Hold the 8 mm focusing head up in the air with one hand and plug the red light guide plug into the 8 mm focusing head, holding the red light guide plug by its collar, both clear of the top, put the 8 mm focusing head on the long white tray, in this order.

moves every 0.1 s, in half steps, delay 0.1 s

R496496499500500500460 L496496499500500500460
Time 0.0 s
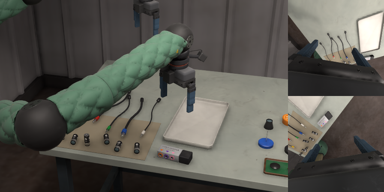C530 R518691572500600500563500422110e431648480 L494686712500600500563500422110e371650739

R484504509502494499460 L487506491498498501460
R466518525504486499460 L470520478496494501460
R450530540505480496460 L455536463497490503500
R435540553505474496462 L445546450495488504460e492524523
R428544557508470498500 L439550443493486504462e492522523
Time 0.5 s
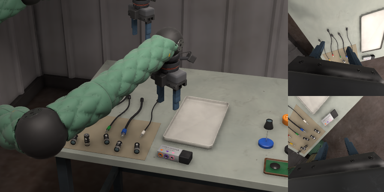C530 R510696579502600503571501430043e432652478 L488693706498600498567500426060e368652744

R424548560508468498500 L436552442493486506500e492528523
R424548560508468498500 L436556440492486507500e494534523
R426548560510468497500 L436556442491486505500e492534523
R424548560510468497500 L436554442491486505500e497530518
R422550561510468497500 L433554439492486507500
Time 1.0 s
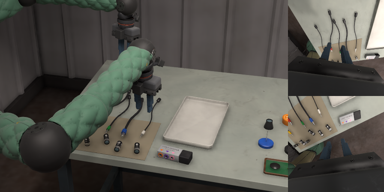C530 R491710596503599511589502455032e434661476 L471708690495599491576498435032e362657754

R423548563510468497500 L433556439493484506500
R423548563508468500500 L436556440493484506500
R421550564508466498500 L436556440491486505500e503534510
R424550560510466497500 L438558441491486505500e501534510
R428554557510468497500 L441562445493486506500e506538507
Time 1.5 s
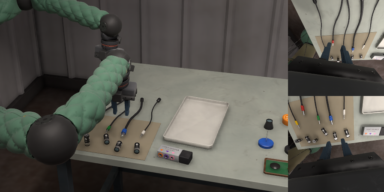C530 R470725613501598518599502484032e437659480 L454724674492598484585498447032e359663759

R429560557510468497500 L444568446493486506500e506540507
R441568547508468498500 L454574458493486504500
R458576534508472498500 L469574474493488504500
R477570520506480498500 L483564484495490504500
R489554505 L492550494
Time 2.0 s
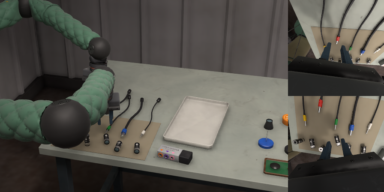C530 R455744625497597525599500512032e444654490 L443744662489597477591500458032e359673762

R496532499 L495530497
R498510499502500499500
L496498501
hold
hold
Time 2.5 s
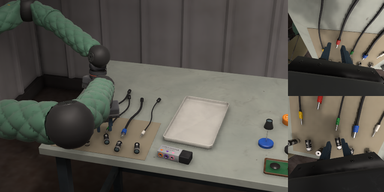C530 R455750625497597526599500515032e446656492 L443750662489597476591500459032e359678763

hold
L498496501
R498494499 L498494499
L496494499
hold
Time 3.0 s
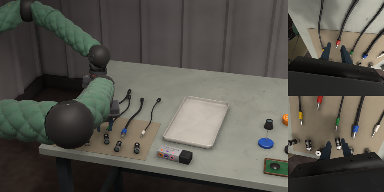C530 R455750625497597526599500514032e446656492 L443750662489597476591500459032e359678763

R496496501
L498496501
hold
hold
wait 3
R503508495 L503508495e512508490
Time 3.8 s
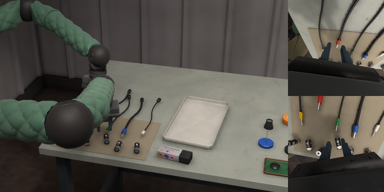C530 R455750625497597526599500514032e446656492 L443750662489597476591500459032e359678763

R506522492 L508522491e520516483
R504534493 L508534491e519524486
R501538496498500501500 L503538495500498500500
R499530498 L499532498
R498518501 L498522501
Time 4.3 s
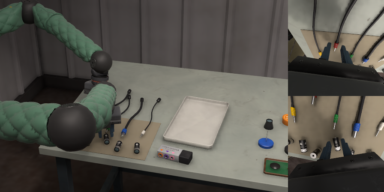C530 R456757624496597525599500514032e447658493 L444757660489597476591500459032e361681761

R496508499 L496508501
hold
hold
R498496499500500500468 L498498501500500500468
hold
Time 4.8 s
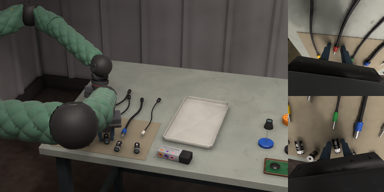C530 R456760624496597525599500514032e448658494 L444760660490597476592500460032e362683761

hold
hold
hold
hold
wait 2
R498474501 L498474499
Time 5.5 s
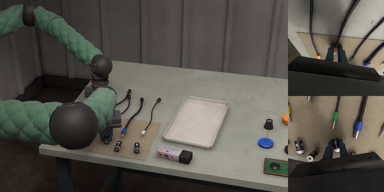C530 R456760624496597525599500514019e448658494 L444760660489597476592500460013e362683761

R498448501 L498452499501500502500
R496430499501506496500e488494487 L496438501505500511500
R496422501500514492500e486486489 L496434501511500522500
R497426503498522486500 L498436499513500529500
R494428508497528482500 L500436500514500533500e547466440
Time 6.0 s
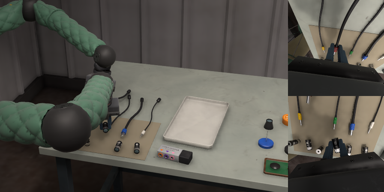C530 R456744624502597525600496507019e445656490 L444747660479596481591512460013e364676758

R486434517496530480500 L503438503514502533500e547466436
R478438525498530480500 L509438502514502531500
R471448534498530480500 L517442501516500531500
R466458540497530482500 L525446499516500533500
R475466547497530482500 L535456498514500533500e559488405
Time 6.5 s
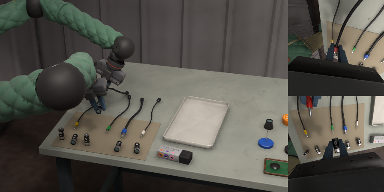C530 R451729630526595518595477480019e441634500 L448731661450586493582545464013e374666743

R483472555499528482500 L540464494514500531500e557476393
R495482552500520485500 L529474485511500522500e544482409
R503492539500512492500 L510482476507502510500
R504496520 L499490484503502503500
hold
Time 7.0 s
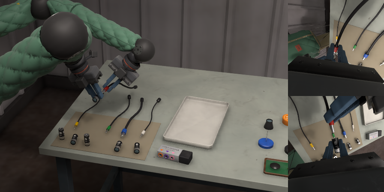C530 R450725642540591510586466462019e441613527 L455724657433574501570564468013e385660722

hold
hold
hold
hold
L498498499502500499500
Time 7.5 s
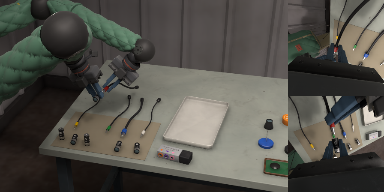C530 R450725643540591510586466462019e441613528 L455724657433574501570564468013e385660722

R496496501
hold
hold
hold
hold
hold
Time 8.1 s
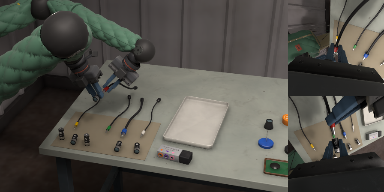C530 R450725643540591510586466462019e441613528 L455724657433574502570564469013e385660722

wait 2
L493496496500498500500
L489496493502498499500
L489496493502498499500
L492496494
L494498495
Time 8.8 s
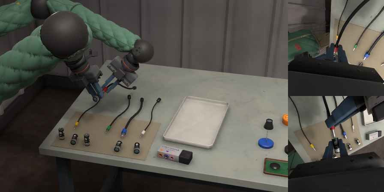C530 R450725643540591510586466462019e441613528 L454724656433574501571564470013e385660722

L494498495
L494496493
L493496492
R498496501
hold
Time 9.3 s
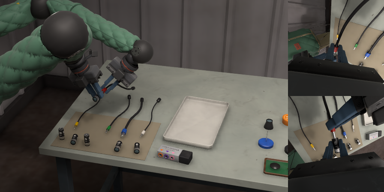C530 R450725643540591510586466463019e441613528 L453724654433574501571564471013e385660722

hold
hold
L496496499
L494496493
L492496488
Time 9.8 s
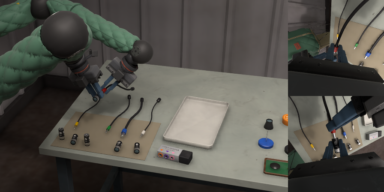C530 R450725643540591510586466462019e441613528 L453724654433574501571564471013e385660722

L489498485
L488498481
L488498483
L488496481
L488496481
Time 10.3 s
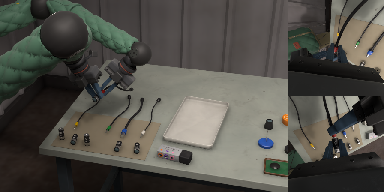C530 R449725642540591509586466462019e441612528 L452724650433574502571564471013e385660721

L488498483
L490498486
hold
L494496495
L499496502
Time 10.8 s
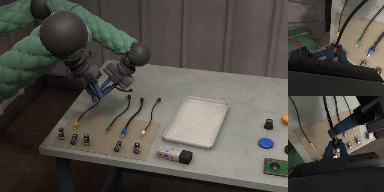C530 R449725642540591509586466462019e441612528 L451724649433575502571564471013e385659720

L500498508
L500498508
L498498507
L497496505
hold
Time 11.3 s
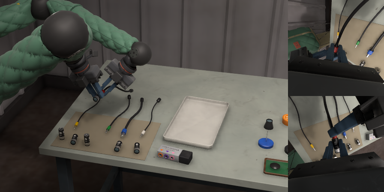C530 R450725643540591510586466463019e441612528 L452724650433574501571564471013e385660721

hold
L495498497
L494498493500500500525e507506488
hold
L496496501
hold
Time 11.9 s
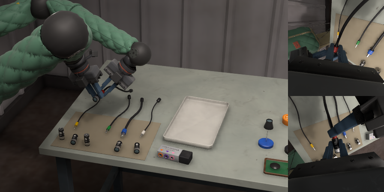C530 R450725643540591510586466462019e441612528 L451724649433574501571564471025e385659720

L502494506
L522476510
R500496500 L541454519
R515496495502502501500 L550444533499500496500e512476457
R533496492503506503500e516532476 L547444551500500492500e501450456
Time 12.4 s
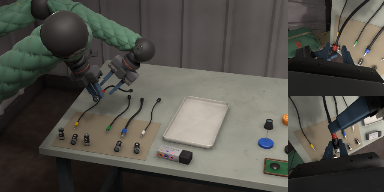C530 R450725643540591510586466462019e441613528 L456719652433574501571564471038e386659718

R551496489504508507500 L529450569500500485500e487454491
R567496488505508509500 L507464586500500479500e473468535
R582496488505510509500 L491478595499500477500e462478562
R590496485507512508500 L482486593499500477500e460484567
R597496481507514510500 L482492579501500481500e465492557
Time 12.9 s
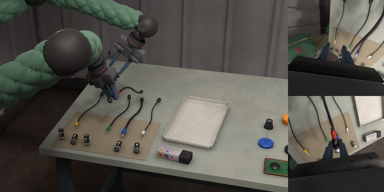C530 R466725640534593511585474455019e444622519 L463709672444583501579553470038e378645723

R600496478508514512500 L484490559502500485500e473496542
R598496479507512510500 L492494530e490504516
R600496478507514510500
R599496481507514510500 L498498501499500498500
R597498483507512510500
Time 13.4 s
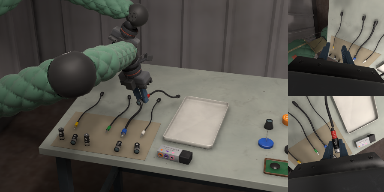C530 R494725634525596513581487443019e447633510 L461708685453588501584545471038e370641734

R593510484505512511500 L495496504500500500500
R589526484505512509500
R573556486504508507500
R551580489504506505500
R525590494
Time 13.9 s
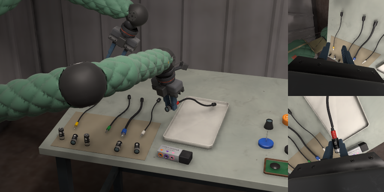C530 R519732630516597516576498435019e453641513 L460708685454589501585544470038e369641735

R506590498
R496576499
R496562499
R496544501
R496530501
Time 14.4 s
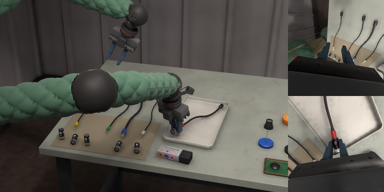C530 R523755629515597517575500434019e458648518 L460708685454589501585544471038e369640735

R498512499
R498502499
hold
hold
R496498499500500500513
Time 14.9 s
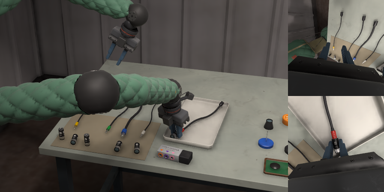C530 R523759629516597517575500434019e460649519 L460708685454589501585544471038e369640735

hold
hold
hold
R498494501
R498476501
R498454499
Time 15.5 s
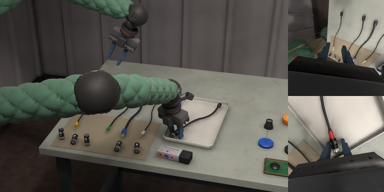C530 R523759629515597517575500434032e460649519 L461708685454589501585544471038e369641735

R496434499
R496422501
R498418501
R498422501
R498430501
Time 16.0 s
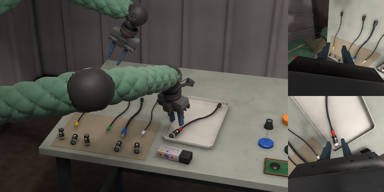C530 R523743629516597517575500434032e456644515 L460708685454589501585544471038e369640735

R498448499
R496468499
hold
R498496501
hold
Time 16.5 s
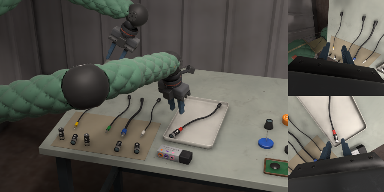C530 R523732629515597517575500434032e453641514 L461708685454589501585544471038e369641734

hold
hold
hold
hold
hold
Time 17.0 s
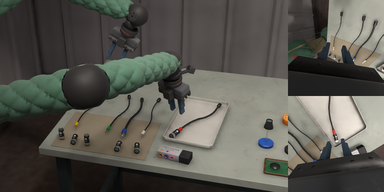C530 R523732629515597517575500434032e454641514 L461708685454589501585544471038e369641735

hold
hold
hold
hold
hold
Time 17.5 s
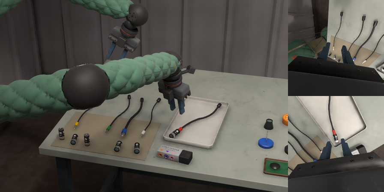C530 R523732629515597517575500434032e454641514 L461708685454589501585544471038e369641735

done
